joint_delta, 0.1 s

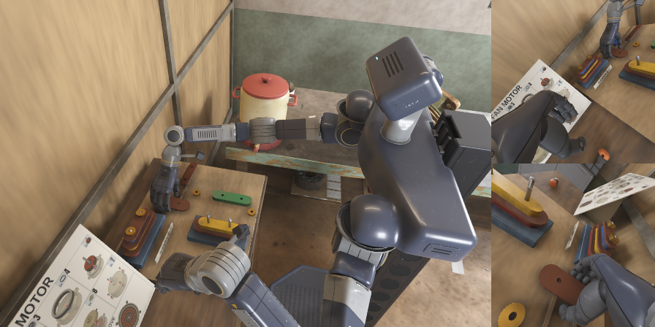R joints 4 73 -57 27 88 -76 -72, 640 -27 28, 0 0 -100, 9 100 0, 54, tips 15 12 124, 21 81 126, 4 81 125, -12 82 122, -28 84 109. L joints 77 73 -53 107 81 -93 2, 438 334 215, -1 -1 -100, -94 33 0, 40, tips 15 -19 124, 21 -74 126, 4 -74 126, -12 -75 122, -27 -76 110. Torso joints 529. Base. Camera 269 640 912, 12 -72 -69, -98 -20 4

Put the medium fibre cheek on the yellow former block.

R499501500498500500499499t500502500i500498500m500498500r500498500l500498500 L500500500500500500500501t500501500i500499500m500500500r500500500l500500500 B500500500
